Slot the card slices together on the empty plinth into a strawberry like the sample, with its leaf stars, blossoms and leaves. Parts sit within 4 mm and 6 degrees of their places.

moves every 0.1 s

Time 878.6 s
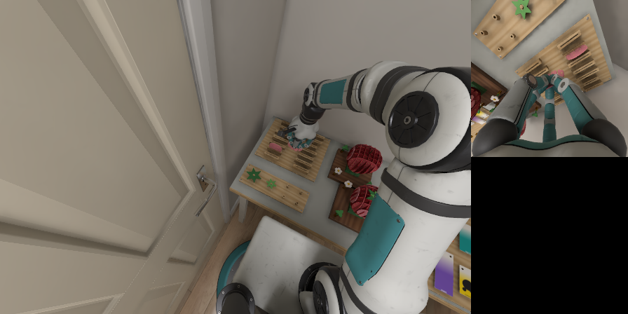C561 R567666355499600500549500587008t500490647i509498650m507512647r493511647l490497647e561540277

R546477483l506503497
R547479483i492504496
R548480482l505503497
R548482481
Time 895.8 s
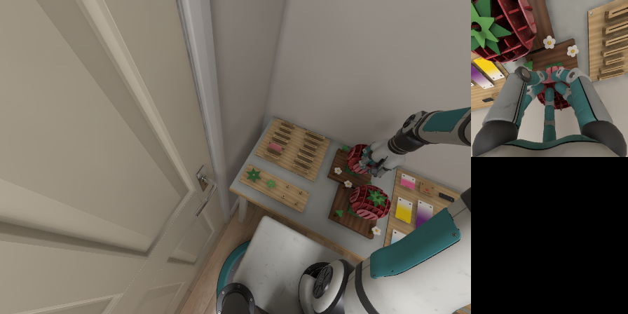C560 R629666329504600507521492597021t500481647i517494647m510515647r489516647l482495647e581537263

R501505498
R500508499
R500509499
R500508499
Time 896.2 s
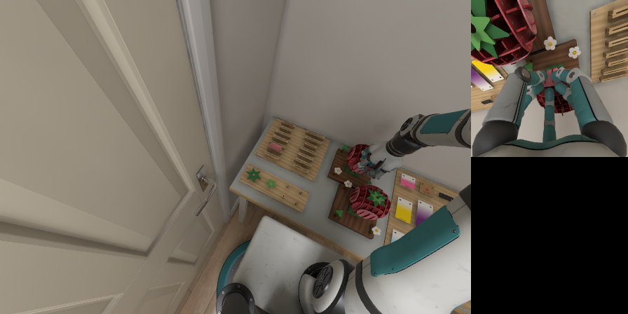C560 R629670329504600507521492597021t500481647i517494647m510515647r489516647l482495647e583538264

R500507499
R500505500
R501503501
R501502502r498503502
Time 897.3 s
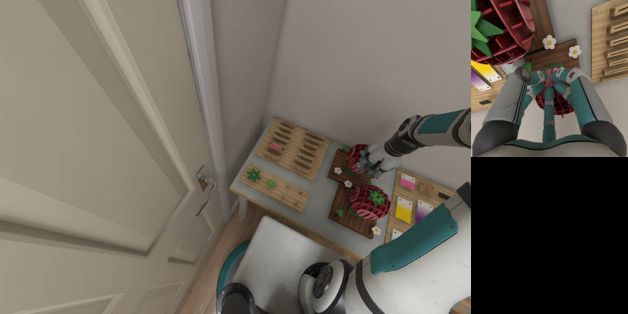C560 R630671331505600507521492597018t500481647i517494647m511512645r490512645l482495647e584539266

R501499500m501511503r494512504
R501492500m502511503r494512504
R501481500m503510502r497505502
R501477500499504501500m502503501r498502501
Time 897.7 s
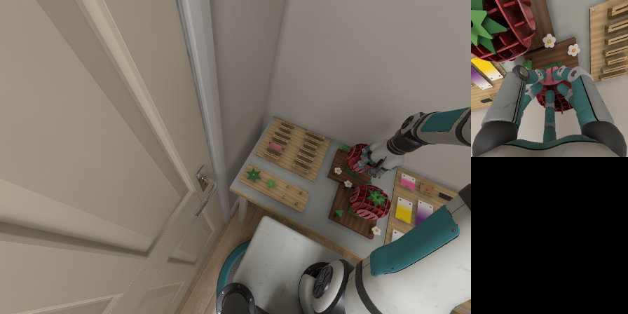C560 R630667330504600507521492597033t500479647i520494647m512522648r485523649l480494647e582537264

R500481500498510502500m501496499r501497499
R500487502497514503500r502495498
R501490504497517503500m499495499
R500495503497515502500
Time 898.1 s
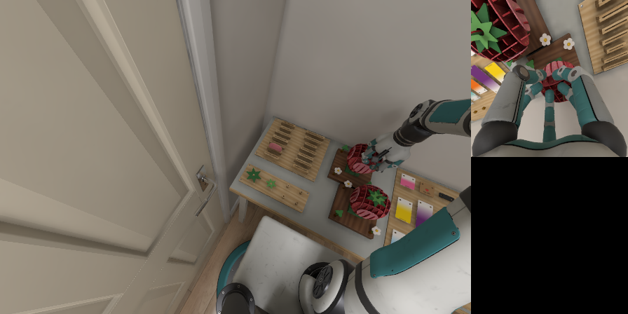C560 R630661332502600503540497592029t500478647i520494647m513519647r486519647l480494647e582537264

R500500502497510502500
R500501501499506501500
hold
hold
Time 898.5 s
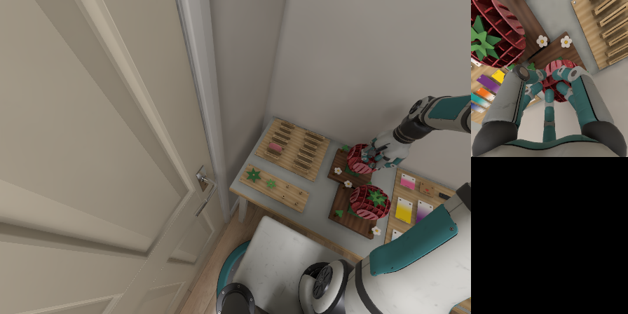C560 R630661333500600500550500587027t500478647i520494647m512517647r487518647l480494647e582538265

R498488500500499500500i499500500m499499500r501499500l501500500
R494479502500498501500t500501500m500499500r501498500
R481481509500495500500
R466489516500492500500
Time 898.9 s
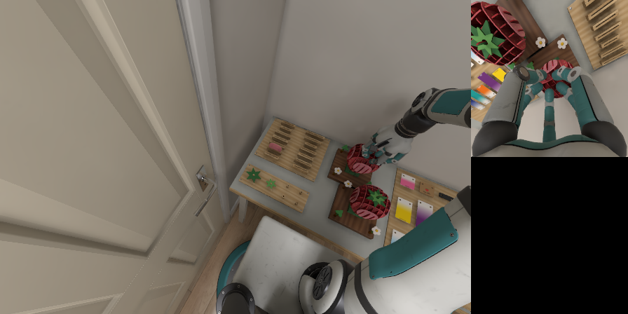C560 R628655334500600500547500588026t500479647i520494647m512517647r487517647l480494647e579536263

R458496520500490500500
R456501521500489500500
R455505521500489501500
R455507521500490501500
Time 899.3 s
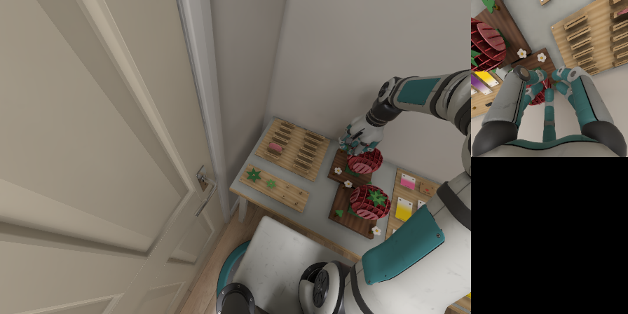C560 R607655344500600500531500595025t500479646i520494647m512517647r488516647l481494647e573536266

R456509521500490501500
R457510521501490501500
R457511520501490500500
R457512520501490500500
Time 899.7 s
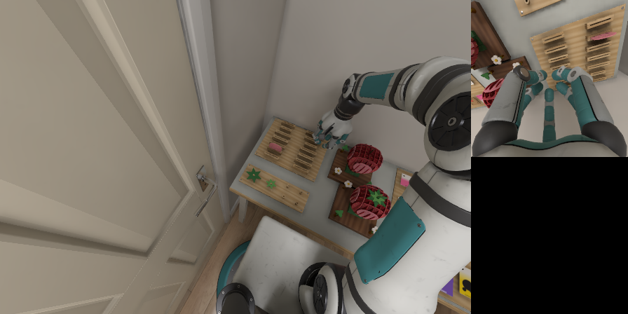C561 R587660354500600500516500599025t500479646i520494647m512517647r488516647l481494647e568539273

R457513520500489501500
R457514520500489501500
R458516520501490501500
R459517519501490501500
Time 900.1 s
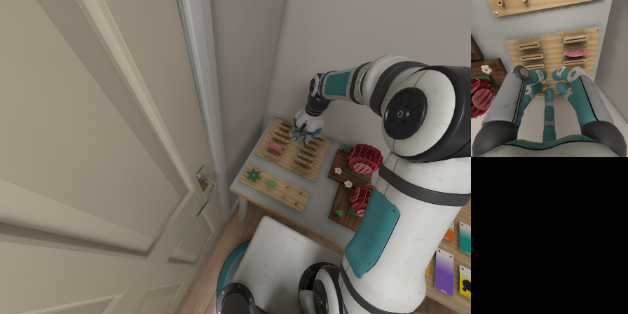C561 R568667364500600500500500600025t500479646i520494647m512517647r488516647l481494647e562544282

R462519518500491500500
R466521516500492500500
R476522511
R486521505501499501500
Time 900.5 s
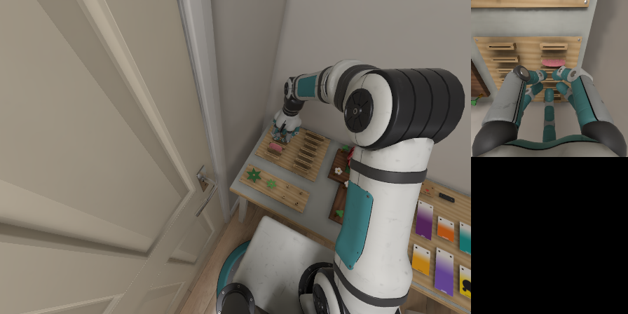C561 R553676371500600499489501599025t500479646i520494647m512517647r488516647l481494647e557551291

R494515502
R499509499
R501504499
hold
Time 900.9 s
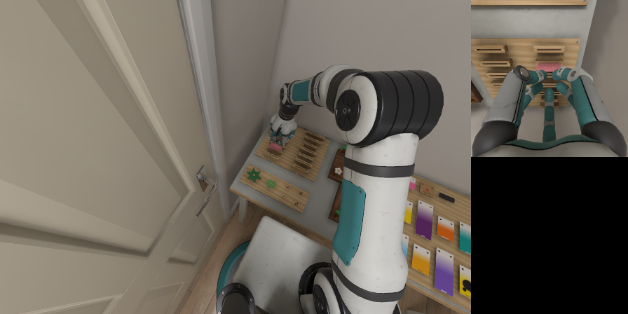C561 R552682372500600500489500599025t500479646i520494647m512517647r488516647l481494647e556554294

hold
R500499498
R500501498
R501508499
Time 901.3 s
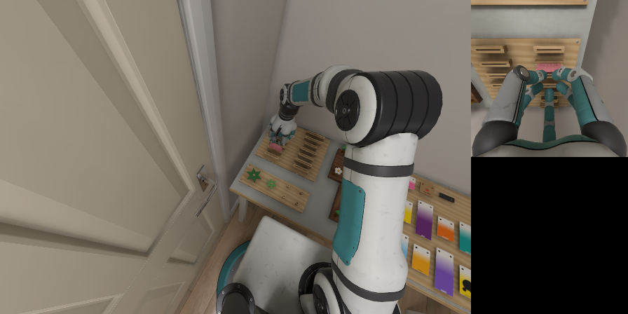C561 R552682372500600500489500599025t500479646i520494647m512517647r488516647l481494647e556554294

R501515499
R501518499501500500500
R501518498
R500513498
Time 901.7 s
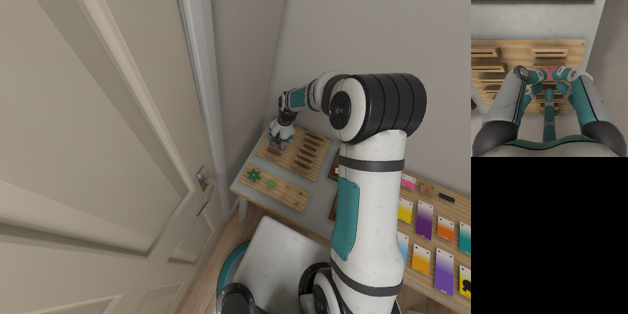C561 R552691372500600500489500599025t500479646i520494647m512517647r488516647l481494647e556557297

R500508499
R500503499
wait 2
R501499499
hold
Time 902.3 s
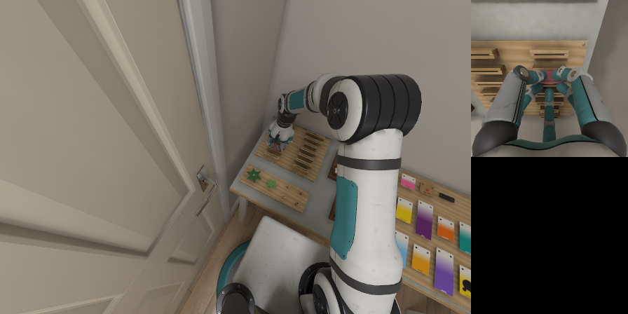C561 R552692372500600500489500599025t500479646i520494647m512517647r488516647l481494647e556559298

hold
Rt500503500i496501500m497496500r503497500l504501500
Rt500505500i495502500m496495500r504496500l506502500
Ri495502500r504495500
Rt500505500i494502499m496495499r504495499l506502499
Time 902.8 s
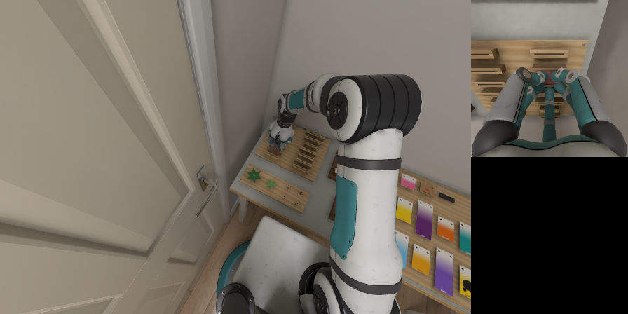C561 R552692372500600500489500599016t500483647i516495647m509513647r491513647l485495647e556559298

Rt500505500i494502499m496495499r504495499l506502499
Rt500505500m496495500r503495500l506502500
Rt500500499i500500499m497495500r503496500l506501500
Rt500499499i501500499m496493500r504495499l507502500
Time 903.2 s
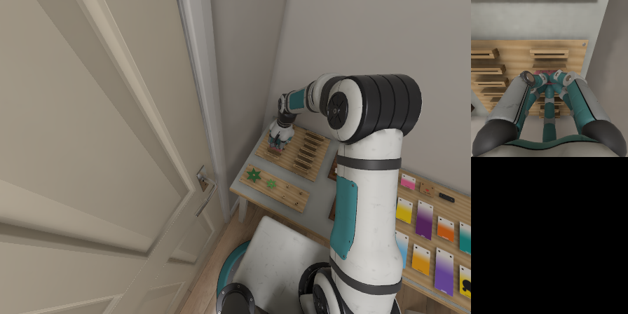C561 R552692372500600500489500599009t500487647i513496647m507510648r493510648l488497648e556559298

Rm495492500r505493500l509502500
Rt500506498i494503498m495494495r504494496l508502495
Rt500510497i489505495m493490491r507490492l511504491
Rt500512495i485506493m490488488r509488489l514505488
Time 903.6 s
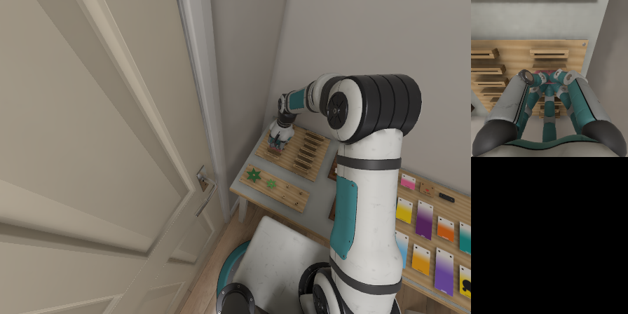C561 R552692372500600500489500599006t500486647i512495647m506507649r494508648l491497649e556559298

R500492498
R500481499m491488491
R505470498i489505493
R514463496500500499500
